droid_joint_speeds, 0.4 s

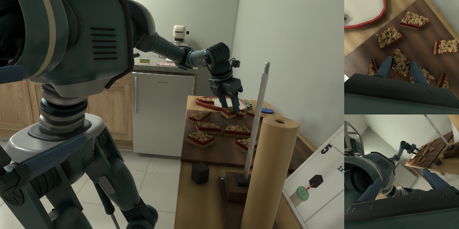R joints -32 24 60 129 -35 103 -22, 181 -292 221, 17 98 0, 79 -14 -60, 110. L joints 51 58 -57 128 -133 107 103, 411 293 75, 31 31 -90, 72 -69 0, 50. Torso joints 404. Base. Camera 397 -499 314, -23 91 -34, 96 26 5

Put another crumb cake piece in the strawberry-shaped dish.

[0.00, 0.00, 0.00, 0.00, 0.00, 0.00, 0.00, 0.00, -0.01, 0.15, 0.06, 0.00, 0.09, -0.14, -0.19, 0.58, 0.000, 0.000, 0.000, 0.000]
